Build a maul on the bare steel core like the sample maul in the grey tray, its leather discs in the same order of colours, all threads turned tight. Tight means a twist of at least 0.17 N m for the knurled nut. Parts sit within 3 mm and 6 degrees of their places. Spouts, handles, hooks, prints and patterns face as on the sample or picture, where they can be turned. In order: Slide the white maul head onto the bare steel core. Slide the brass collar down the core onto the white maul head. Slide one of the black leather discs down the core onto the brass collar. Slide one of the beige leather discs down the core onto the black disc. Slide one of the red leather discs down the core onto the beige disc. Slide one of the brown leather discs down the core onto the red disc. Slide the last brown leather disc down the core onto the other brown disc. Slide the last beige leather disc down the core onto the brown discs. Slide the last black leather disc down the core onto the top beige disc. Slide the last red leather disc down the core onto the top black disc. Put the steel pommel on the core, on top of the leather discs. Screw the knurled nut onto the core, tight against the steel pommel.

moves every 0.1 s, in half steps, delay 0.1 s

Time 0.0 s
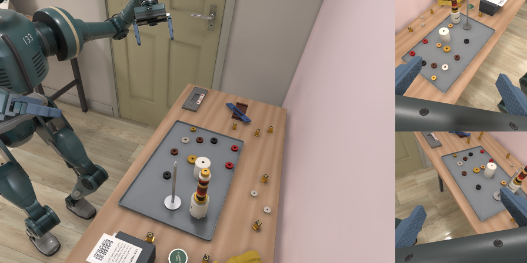C542 R422607376566555552573472438110e347631313 L473604479525562425403520484110e420623553

hold
R500496500 L500494500
R500482500e500482500 L500482500e500482500
R500466500e500464500 L500466500e500466500
R500452500e502454499 L500452500e502454499
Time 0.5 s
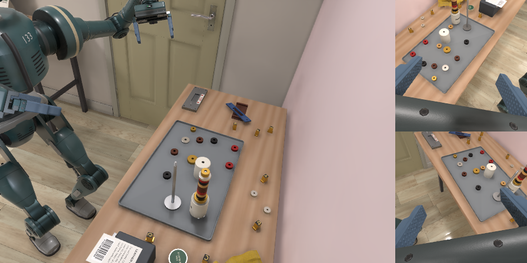C542 R422604376566555552573472438110e347629313 L474601479525562425403520484110e420621553

R500448500e506452499 L500448500e504450500
R500454500e504456500 L500454500e502456499
R500458500e500460500 L500460500e500460500
R500458500e498458501 L500460500e500460500
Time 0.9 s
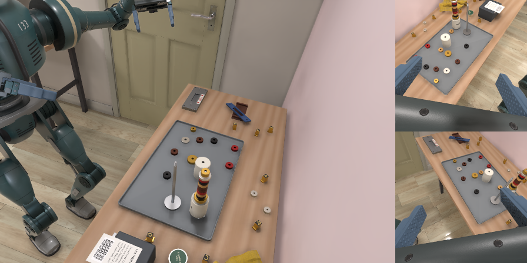C542 R422594376565555552573472438110e348620313 L473591479525562425403520484110e421612553

R500462500e496460500 L500462500e497460499
R500476500e491470500 L500474500e494468501
R500490500
hold
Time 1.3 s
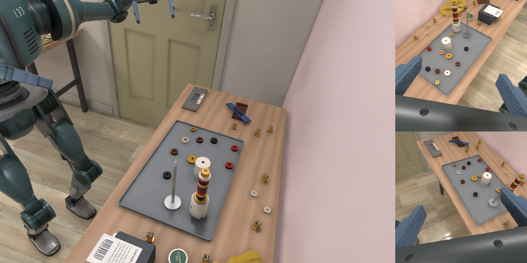C542 R422588376566555552573472438110e347611313 L473584479525562425403520484110e420603553

hold
hold
hold
B502499500
B510494500
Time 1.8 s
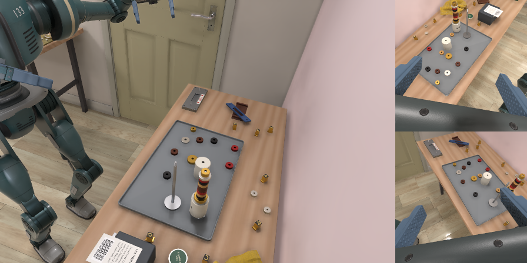C542 R422588376566555552573472438110e347611313 L473584479525562425403520484110e420603553

B522486501
B535478502
B544473502
B547471502
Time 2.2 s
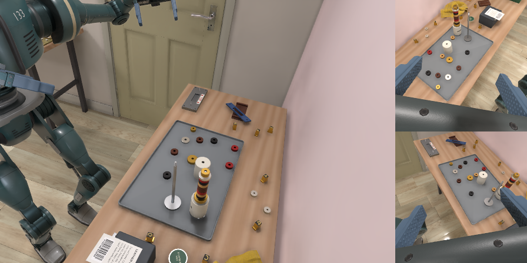C542 R425587370566555551573471438110e352611304 L476584474525561425403520484110e424603544

B543474502
B534479502
B521487501
hold
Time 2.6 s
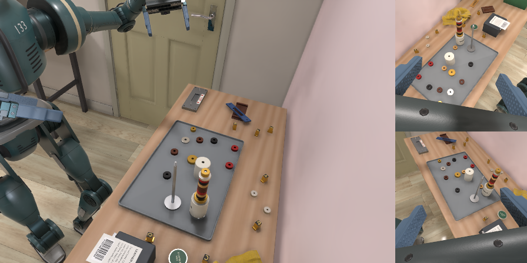C542 R438588348565555552573472438110e362611286 L488584453526562426403520483110e434603526

hold
hold
hold
hold
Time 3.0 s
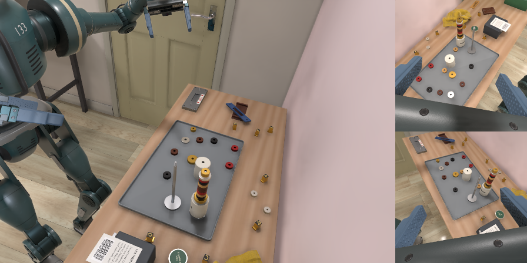C542 R439587347565555552573472438110e364611284 L489584451526562426404520483110e435603524

hold
hold
hold
Le505508497
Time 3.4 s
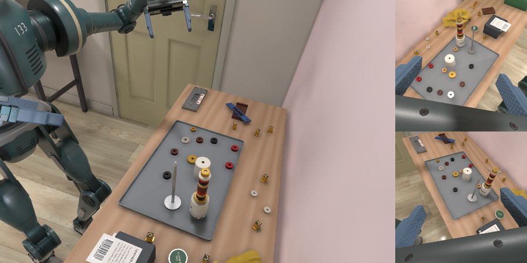C542 R439587347565555552573472438110e364611284 L489584451526562426404520483110e435603524

Le511514491
L501500502e513516490
Le515518487
L499500503500500500479
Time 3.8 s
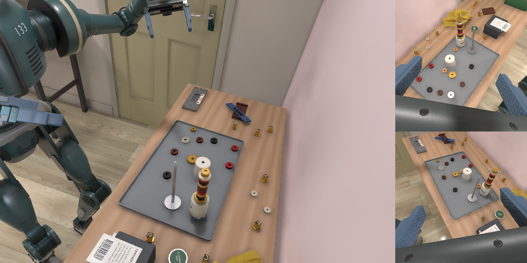C542 R439587347565555552573472438110e364611284 L489584451526562426403520483110e436605523

L504510495500498500500e508516491
L510530485499494503500e504524491
L521552472498490504500e495530491
L530572460498488504500e487532494
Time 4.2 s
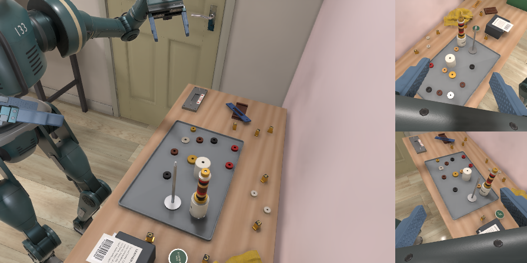C542 R439587347565555552573472438110e364611284 L490588449527562426404519481089e438610521

L533586453496486505500e484530496
L535588452496486505500
L537590451496486505500
L536592450496484505500
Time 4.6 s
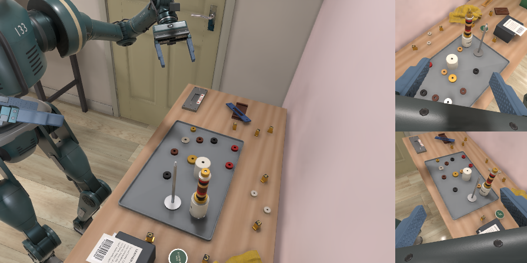C542 R439587347565555552573472438110e364611284 L497606439532561427406515471089e436615520

L535592452496484505500
L535592452495484503500
L538592453495484503500
L538592453496484505500e525498488
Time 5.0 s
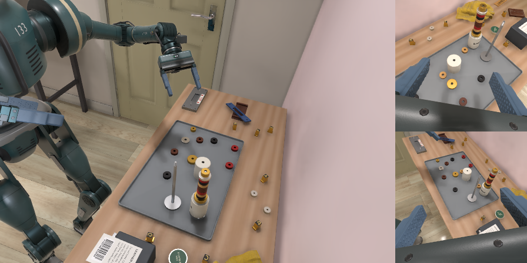C542 R439587347565555552573472438110e364611284 L504625428538560429409511460089e435616519

L539590455496484505500e527518478
L540590457496484505500e524546461
L539592455496484505500
L538594453496486505500
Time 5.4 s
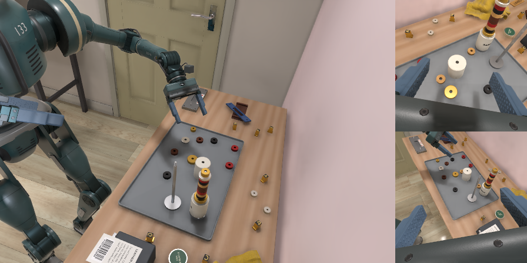C542 R439587347565555552573472438110e364611284 L512645418543559432413506450089e441620514

L535592457496486505500
L533586461496484505500
L528570468498486504500
L522552478497490502500
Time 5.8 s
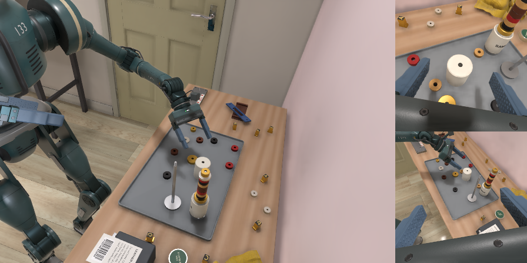C542 R439587347565555552573472438110e363611284 L519663408548559435419501442089e442635501

L512528489498494501500
L502512496
L500502500500498500500
L501500502
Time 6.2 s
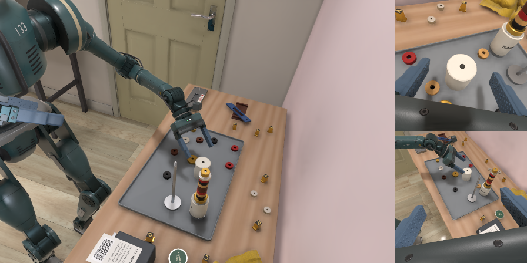C542 R439587347565555552573472438110e363611284 L521669406550559436421500439089e442640496

hold
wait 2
L501500502
hold
hold
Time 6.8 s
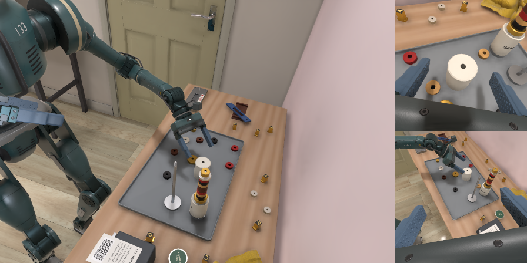C542 R439587347565555552573472438110e363611284 L521668406550558436421500438089e442640496

L500502500
L500518496
L501534490
L504544484498502501500
L507546480
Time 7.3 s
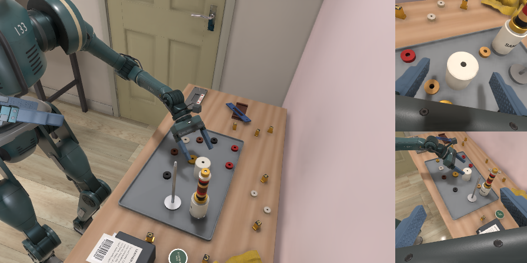C542 R439587347565555552573472438110e363611284 L521672405550558436421500438089e441642494

L509540479
L512530481
L515522482
L513516483
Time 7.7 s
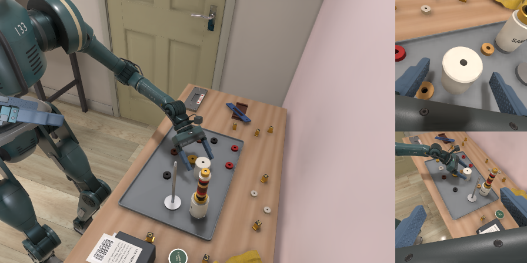C542 R439587347565555552573472438110e363611284 L523680401549558435421499439089e442645489

L507508489
L502504496
hold
L500500500500500500460
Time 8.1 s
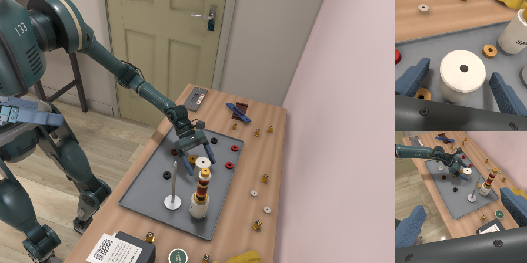C542 R439587347565555552573472438110e363611284 L525683398549558435421499439089e443645486

L500498500500500500460
L500498500500500500461
hold
hold
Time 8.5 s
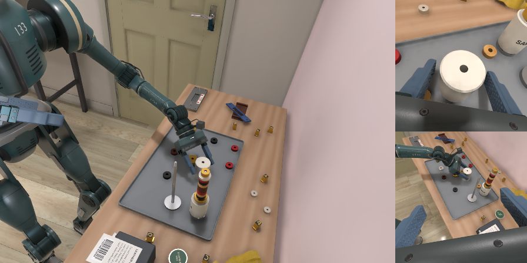C542 R439587347565555552573472438110e363611284 L525682398549558435421499439068e443645486

hold
hold
hold
L500498500
L500478500
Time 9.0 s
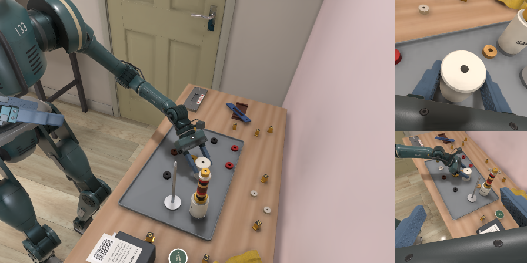C542 R439587347565555552573472438110e363611284 L525682398549558435421499439054e443645486

L500452500
L498422497
L493400492
L489390485500508500500
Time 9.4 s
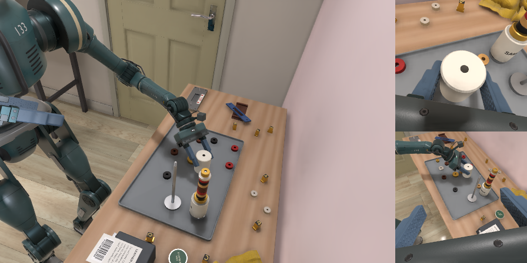C542 R439587347565555552573472438110e363611284 L524671398549558435421499439054e445644487

L483390478500518500500
L480390472500522500500
L475392468500522500500
L475398468498520501500
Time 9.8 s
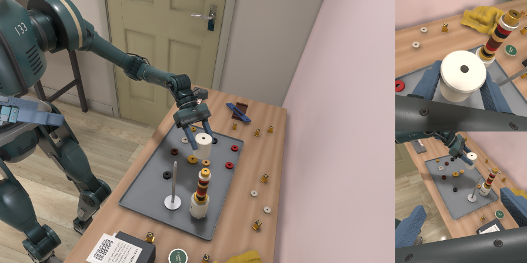C542 R439587347565555552573472438110e363611284 L521647393541558430414499449054e452637488

L477406472498518501500
L484428479500514500500
L489452485500510500500
L493474492
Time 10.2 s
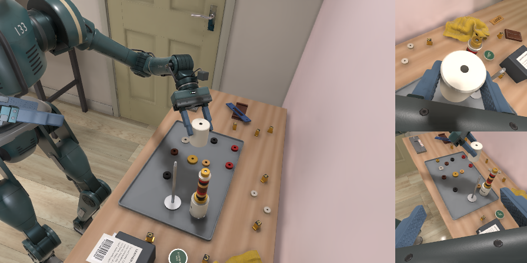C542 R439587347565555552573472438110e363611284 L516629388532558426408499460054e460630485

hold
hold
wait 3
L502500499
hold
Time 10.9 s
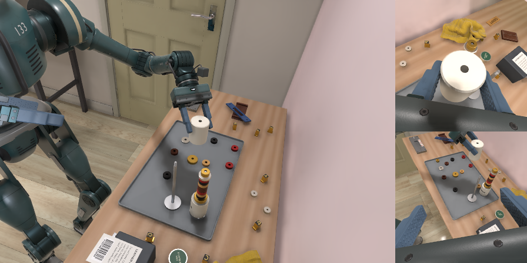C542 R439587347565555552573472438110e363611284 L516627387531558425408499461054e461629484

L499500498
hold
hold
L489500485
L477498467
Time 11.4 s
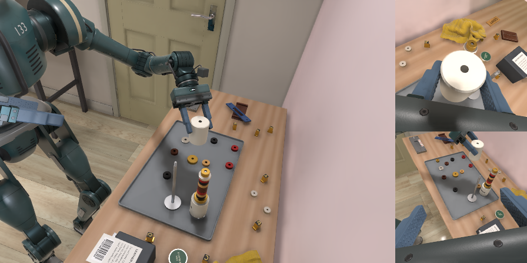C542 R439587347565555552573472438110e363611284 L516628387531558425408499461054e461629484

L462496446
L452496433
L450496429
L454498436499502498500
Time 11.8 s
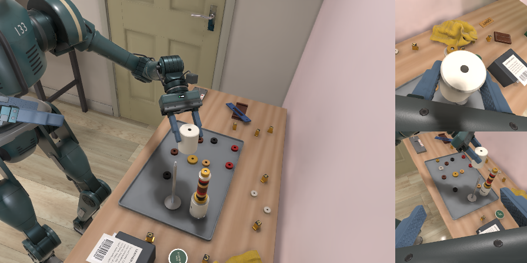C542 R439587347565555552573472438110e363611284 L507627375531558425408499461054e463632477

L466502453
L479508471
L489510485
L494512494
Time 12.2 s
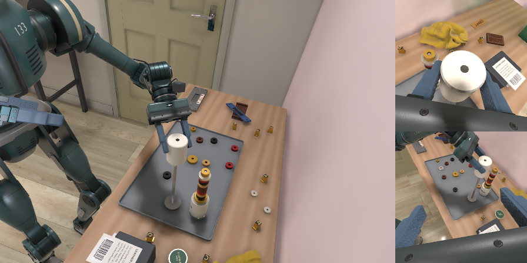C542 R439587347565555552573472438110e364611284 L501627366531558425408500462054e463634469

L499512498
L500512500
L501512502
L501510502
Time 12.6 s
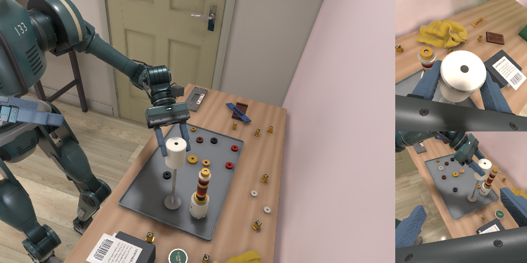C542 R439587347565555552573472438110e363611284 L500630365531558424408499462054e462635469

L500508500
L500508500
L500506500
hold
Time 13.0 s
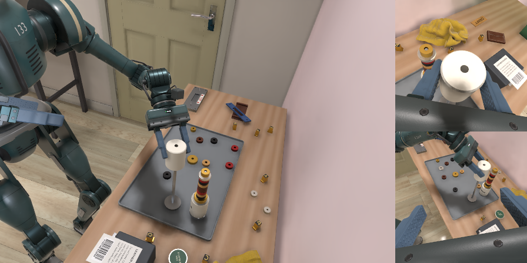C542 R439587347565555552573472438110e363611284 L500632366531558424408499462054e462636470

hold
hold
L500522500
L500548500
L500572500
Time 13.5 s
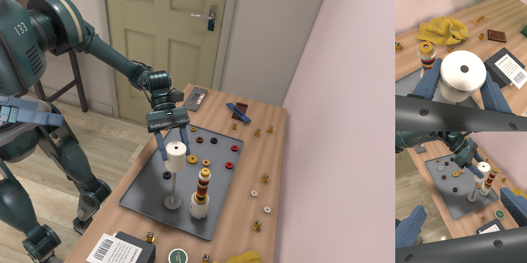C542 R439587347565555552573472438110e363611284 L500636366531558425408499462054e461637470

L500582500
L497590499
L498592501
L498594501
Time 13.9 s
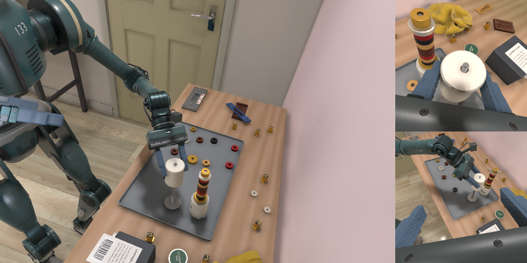C542 R439587347565555552573472438110e363611284 L500651365531558424408499461054e455642473

L500590500
L500588500
L500580500
L498560501
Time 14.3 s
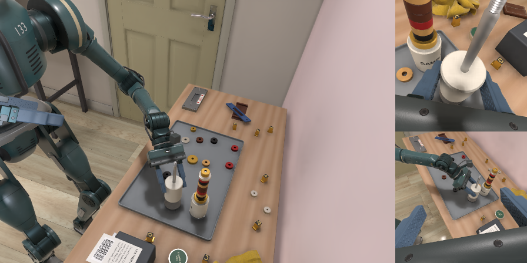C542 R439587347565555552573472438110e363611284 L500670365531558424408499461054e449646474

L498540501
L500518500
hold
L500502500
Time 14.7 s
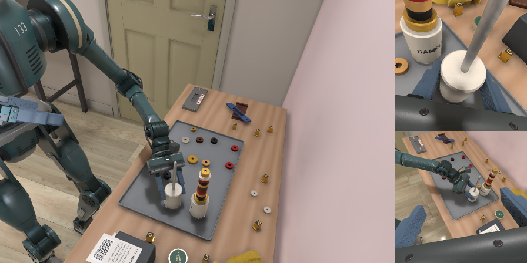C542 R439587347565555552573472438110e363611284 L500679365531558424408499461054e447648473

hold
L500502500500500500512
hold
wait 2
L499498503500500500510
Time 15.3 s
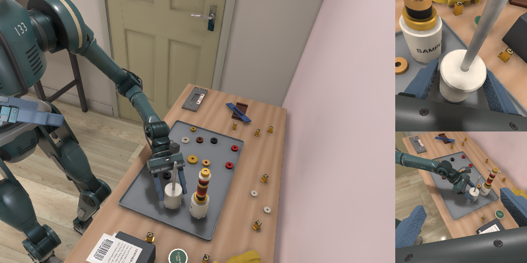C542 R439587347565555552573472438110e363611284 L500680365531558424408499461066e447648473

L491494517
L484488537
L479484560
L480480578500498500486
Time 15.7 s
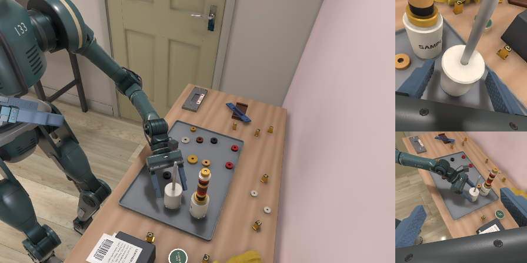C542 R439587347565555552573472438110e363611284 L498679369531558424408499461076e446648477

L499482591501492502500
L521484597504484502500
L537486597505480504500
L543486595505478504500
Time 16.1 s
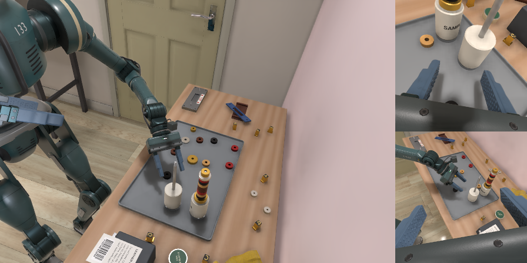C542 R439587347565555552573472438110e363611284 L499675388535559427410499455062e442642493

L546488596504480502500
L546496593505482501500
L545508583506480503500
L541520568506476503500
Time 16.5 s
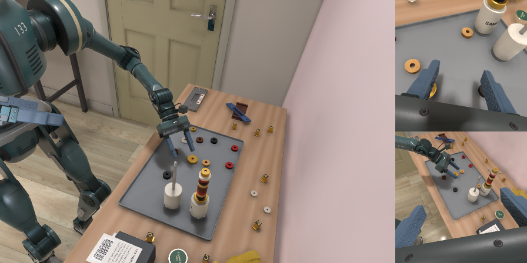C542 R439587347565555552573472438110e363611284 L508673408544562435418498443062e440633505

L527526542505480504500
L514526517504486502500
L506516503
hold
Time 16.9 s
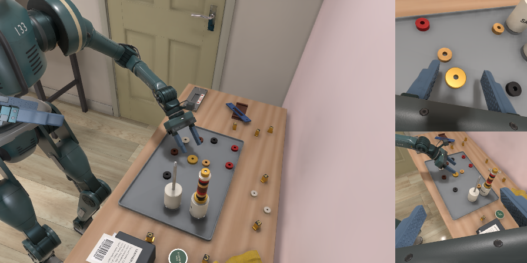C542 R439587347565555552573472438110e363611284 L514678418550566444427498432062e438634506

L500500500500498500500
hold
hold
L506518494
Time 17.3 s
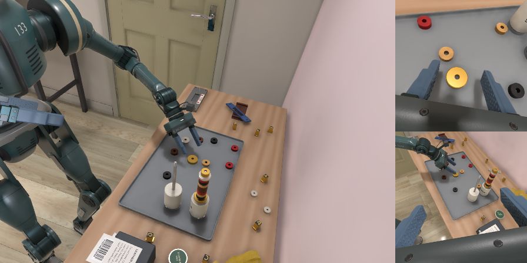C542 R439587347565555552573472438110e363611284 L514679418551566445428499431062e438635505

L510538490
L509546488
L507542492
L502536496
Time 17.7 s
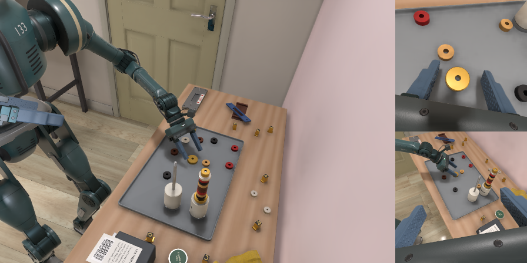C542 R439587347565555552573472438110e363611284 L516684416551566445428499431062e438638502

L500530500
L500518500
hold
L500500500
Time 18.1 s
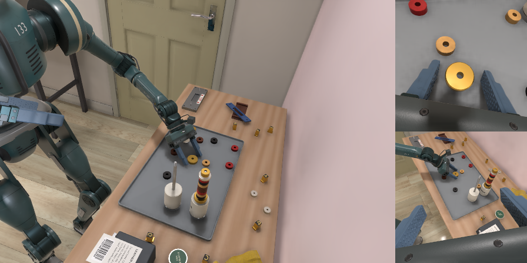C542 R439587347565555552573472438110e363611284 L516691415551566445428499431062e437640499

L500500500500500500473
hold
L500500500
hold
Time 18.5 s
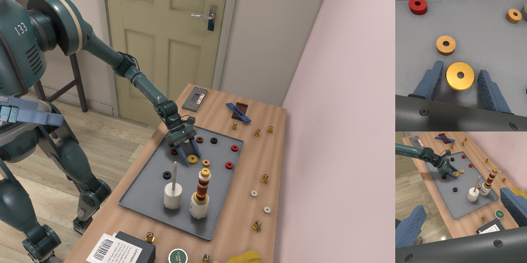C542 R439587347565555552573472438110e363611284 L516691415551566445428499431052e437641499

hold
hold
L500496500
L500480500500500500492
L500458500
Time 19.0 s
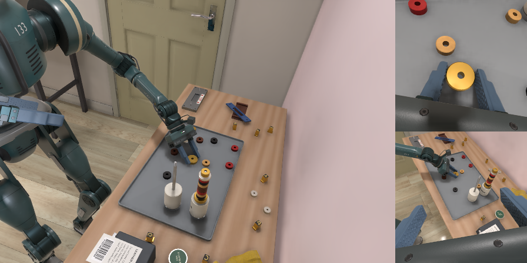C542 R439587347565555552573472438110e363611284 L516691415551566445428499431041e437641499

L496434493
L491418484498502501500
L486410471500508500500
L480410456500514500500
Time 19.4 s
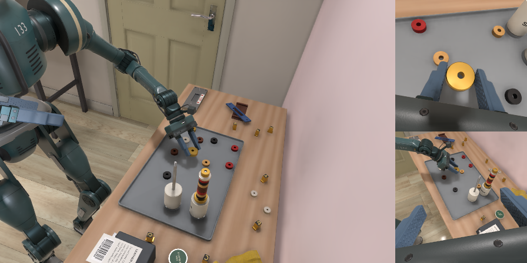C542 R439587347565555552573472438110e363611284 L515676413550566444427498432041e439638502

L473418441500518500500
L468426431500520500500
L466430428500520500500
L467432429498518501500
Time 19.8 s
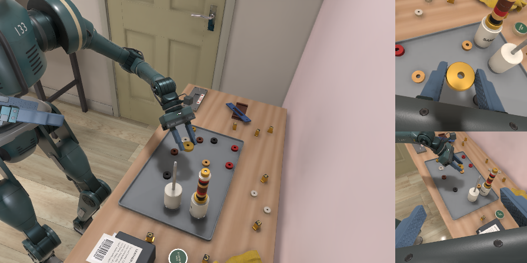C542 R439587347565555552573472438110e363611284 L509659401543566438419499442041e446635499

L465430430498520501500
L465430430500520500500
L467434434500518500500
L471442441500516500500
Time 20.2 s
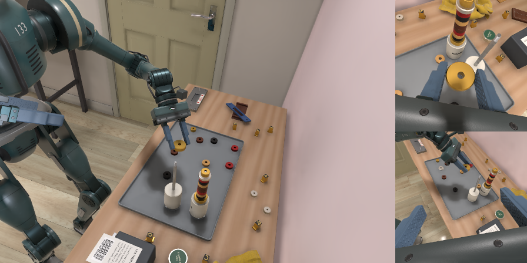C542 R439587347565555552573472438110e364611284 L501644386534566433411499454041e454635489

L479458455500512500500
L486470471499508498500
L492486486
L497496495498502501500
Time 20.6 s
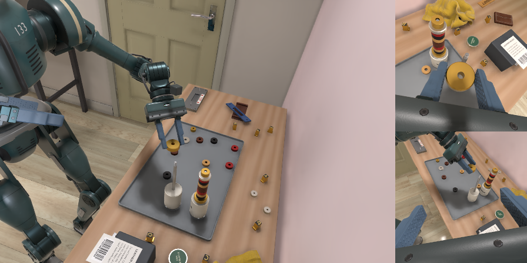C542 R439587347565555552573472438110e364611284 L497636378529566430408499461041e460634480

hold
hold
L507500480
L512500461
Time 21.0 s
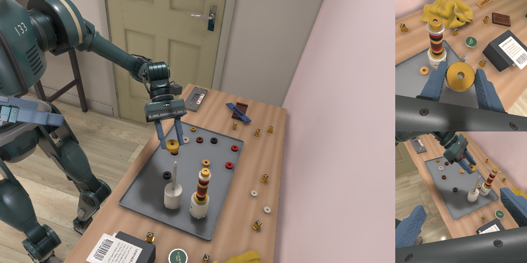C542 R439587347565555552573472438110e363611284 L497636377528566430408499462041e460634480

L515502450
L514504453
L509508467
L504510486
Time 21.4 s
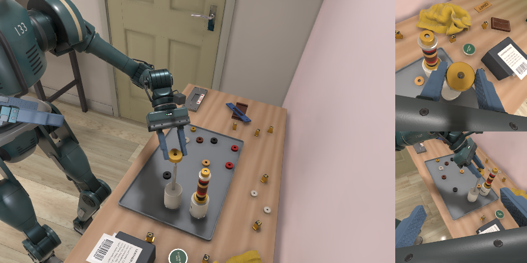C542 R439587347565555552573472438110e363611284 L500637367528566430407499462041e463634470

L501512497
L500514500
L501520502
L501528502
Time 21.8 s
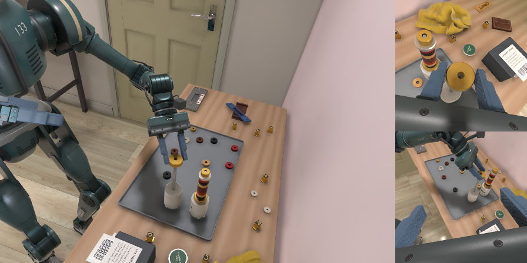C542 R439587347565555552573472438110e363611284 L500640366528566430408499462041e462635469

L500546500
L500566500
L498580501500498500500
L498584501
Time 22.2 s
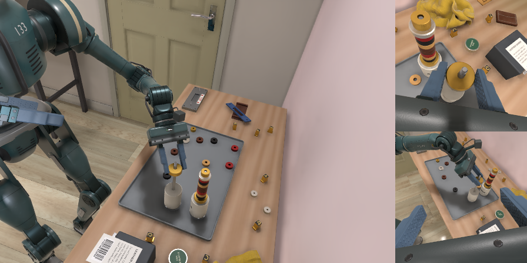C542 R439587347565555552573472438110e363611284 L500651366528566430408498462041e459638470

L500584500
L500576500
L500556500
L498534501
